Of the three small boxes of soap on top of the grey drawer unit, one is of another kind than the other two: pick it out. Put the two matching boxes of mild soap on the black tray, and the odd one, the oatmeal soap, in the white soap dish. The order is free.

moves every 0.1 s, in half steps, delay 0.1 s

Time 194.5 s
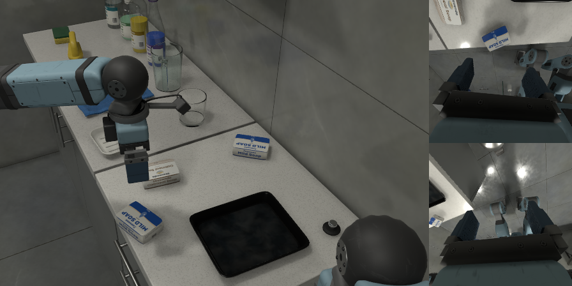C538 R541632319500600500525500403094e537601220 L466645421500600500525500403094e370622439

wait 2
L502502501
L503504503
L503504503
L506506502497500500500
L509508505
L509510508498500499500e506504500
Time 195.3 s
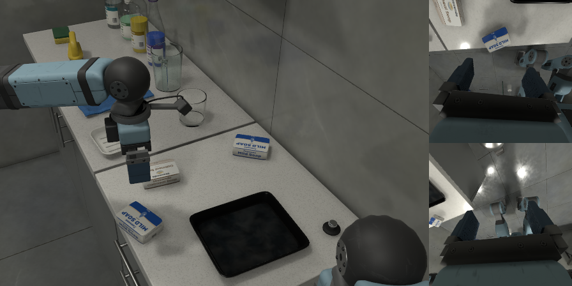C538 R541632319500600500525500403094e537601220 L467646421500600499526499403094e371621439

L511512509498500499500e506506500
L513514509497500500500e507502501
L513514509497502500500e507500501
L514516512e507502501
L514518515497500500500e507502501
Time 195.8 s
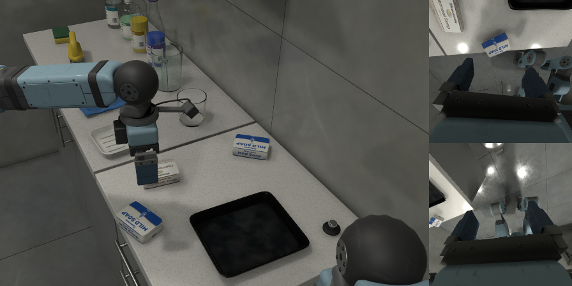C538 R541632319500600500525500403094e537601220 L470650424500600497525497403094e373622440

L514520515e507500501
L515520516498500499500e507498501
L514520517498498499500e508502499
L514522520e507500501
L514522523498500499500e507494501
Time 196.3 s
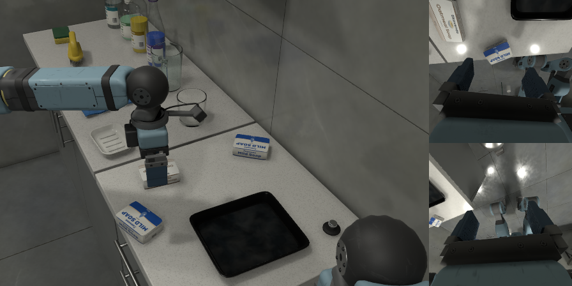C538 R541632319500600500525500403094e537601220 L474655428501600495526495403094e375622440

L512524523e504496501
Re500500500 L509524526500498500500e506498502
Re500496500 L508524528e507498501
Re500494500 L509522529500498500500e504494501
L506524529500498500500e506492502
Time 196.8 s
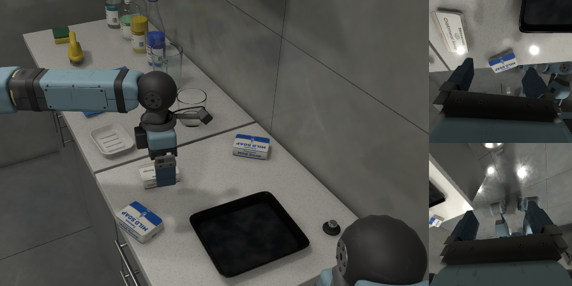C538 R541632319500600500525500403094e537601220 L477662435501600494526494404094e377620441

L504524532e502494501
L501524533502496501500e500496503
L498524533
L497522534503498500500
L495524533503496500500
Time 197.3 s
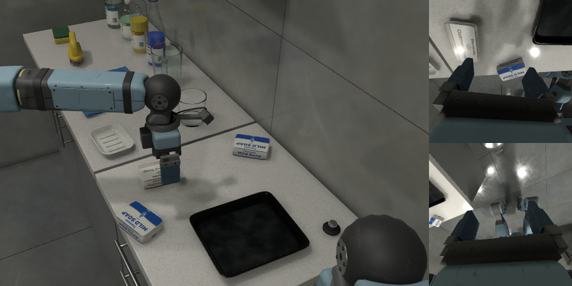C538 R541632319500600500525500403094e537600220 L478668444501600495529495404094e378619441

L494522534503496500500
L492520533503496500500
L491518532
L489518531503498500500
Re502500501 L489518528504496501500e496500499
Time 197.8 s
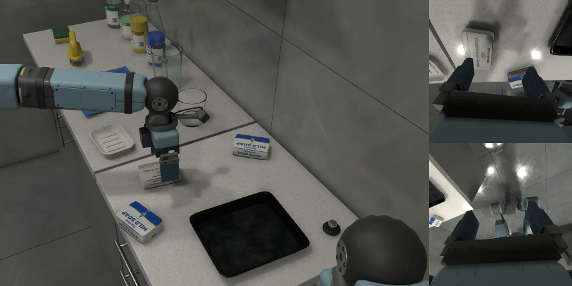C538 R541632319500600500525500403094e537600220 L476674454501600497532497405094e377617441

L489516528e497506500
L491512529e498500499
L490512523502498501500e498494499
L490512518502496501500e497496500
Re502502501 L491510516e496502499
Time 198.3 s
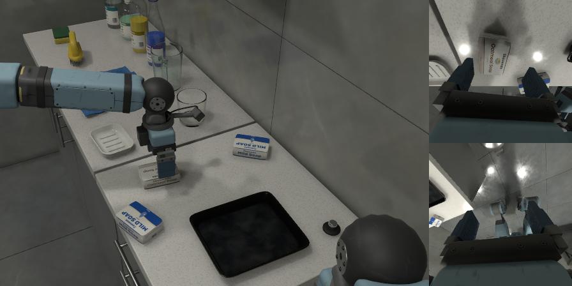C538 R541632319500600500525500403094e537600220 L473678461500600499534499406094e376616441

L494508513503498500500e497502500
L496504510e498498499
L495506506e499498502
Le499500502
hold
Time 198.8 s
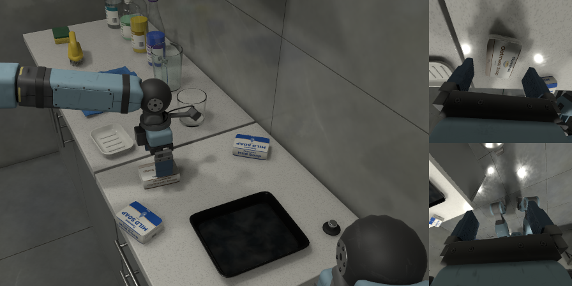C538 R541632319500600500525500403094e537600220 L471681464500600500536500407094e375616441

L500500500
hold
hold
L500512500
L500524500
L500536500
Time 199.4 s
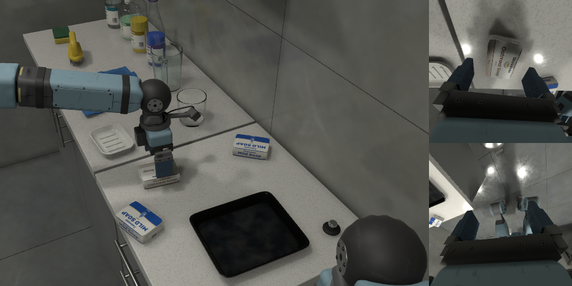C538 R541632319500600500525500403094e537600220 L471682464500600500536500407094e376616441

L500540500
L500534500
L498526499
L500514500
hold
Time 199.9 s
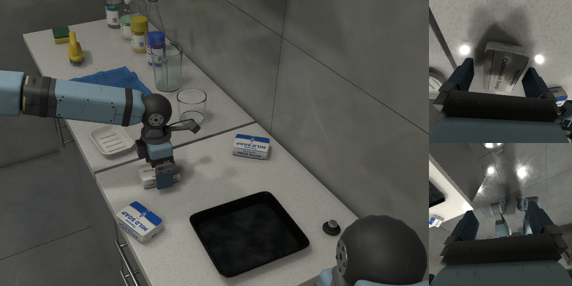C538 R541632319500600500525500403094e537600220 L471691464500600500536500407094e377619441

hold
L500498500500500500467
hold
hold
hold
hold
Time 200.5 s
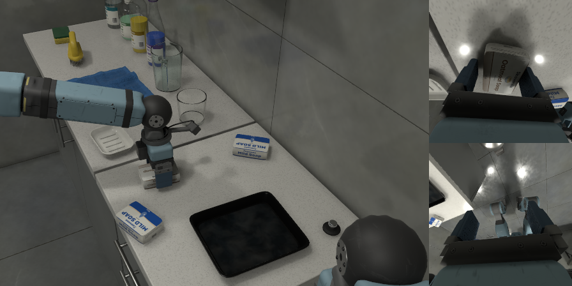C538 R541632319500600500525500403094e537600220 L471691464500600500536500407068e377619441

hold
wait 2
L500484500
L499466502500502500500
L492448506500508500500
L484442513499514502500
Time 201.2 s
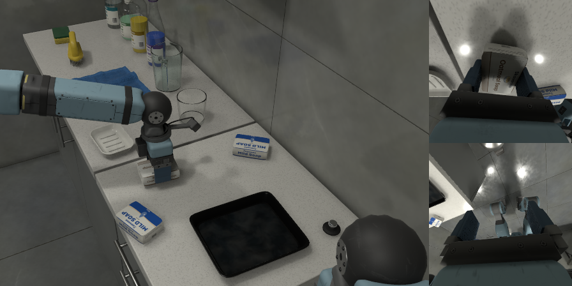C538 R541632319500600500525500403094e537600220 L471688465500600500535500406063e376618441

L479452521500524503500
L475468526499532504500
L471478528499536504500
L470484529500536503500
L468488531500534503500
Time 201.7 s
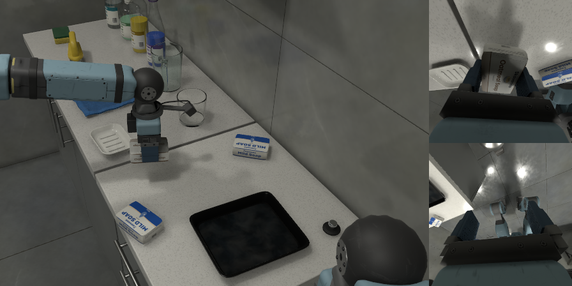C538 R541632319500600500525500403094e537600220 L465677470497600500511500401063e373611440

L470492529499536504500
L468494531500536506500
L468494531502536504500
L468496531502536504500
L470498532502534504500
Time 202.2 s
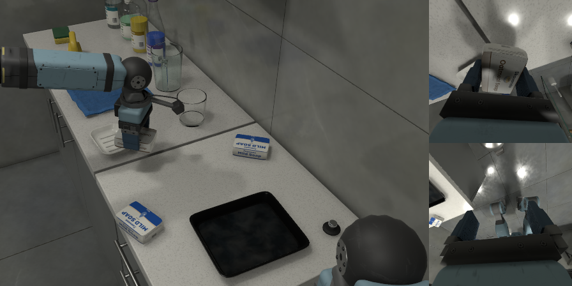C538 R541632319500600500525500403094e537600220 L456674478494600501477500403063e370605438

L470500532502534504500
L468500531502536504500
L467498532503536503500
L470500532503536503500
L468502531502536504500
